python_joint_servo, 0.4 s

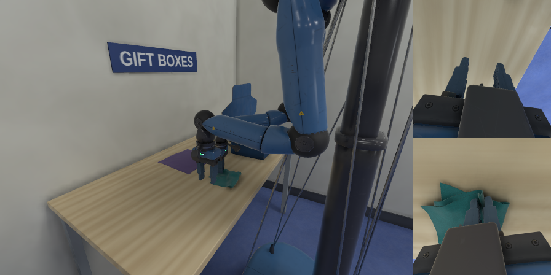R joints -37 5 82 0 -86 25, 383 15 23, 0 0 -100, 21 -98 0, 11. L joints 1 -19 118 0 -100 -89, 317 219 98, 0 0 -100, -100 -3 0, 44. Torso joints 797. Base. Camera -65 743 471, 56 -77 -31, -82 -57 -4
right.servo_j([-0.651, 0.080, 1.429, -0.003, -1.508, 0.445])
right.gripper.move(0.011)
left.servo_j([0.018, -0.328, 2.063, 0.004, -1.738, -1.557])
left.gripper.move(0.044)
torso.move(0.797)
base.move(0.000, 0.000, 0.000)

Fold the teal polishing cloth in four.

right.servo_j([-0.651, 0.081, 1.427, -0.003, -1.507, 0.444])
right.gripper.move(0.006)
